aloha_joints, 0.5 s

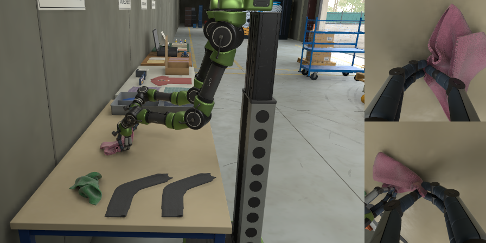R joints 21 9 81 65 -89 92, 556 -231 883, 16 39 -91, -35 -84 -42, 0, tips 0 -9 144, 12 1 146, -12 1 145. L joints -25 12 77 17 -42 158, 573 -43 839, 11 -10 -99, 76 -64 15, 0, tips 0 9 146, 12 -5 147, -12 -8 146. Torso joints 713. Base. Camera 254 1590 1556, 0 -95 -32, -100 -1 2
[-0.443, 0.210, 1.338, 0.293, -0.734, 2.750, 0.00, 0.000, 0.009, 0.146, 0.012, -0.005, 0.147, -0.012, -0.008, 0.146, 0.360, 0.164, 1.420, 1.130, -1.545, 1.600, 0.00, 0.000, -0.009, 0.144, 0.012, 0.001, 0.146, -0.012, 0.001, 0.145, 0.713, 0.000, 0.000, 0.000]

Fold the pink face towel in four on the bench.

[-0.401, 0.180, 1.500, 0.295, -0.844, 2.786, 0.00, 0.000, -0.021, 0.127, 0.012, 0.018, 0.134, -0.012, 0.015, 0.135, 0.323, 0.137, 1.541, 1.103, -1.472, 1.771, 0.00, 0.000, 0.016, 0.129, 0.012, -0.019, 0.134, -0.012, -0.017, 0.135, 0.713, 0.000, 0.000, 0.000]
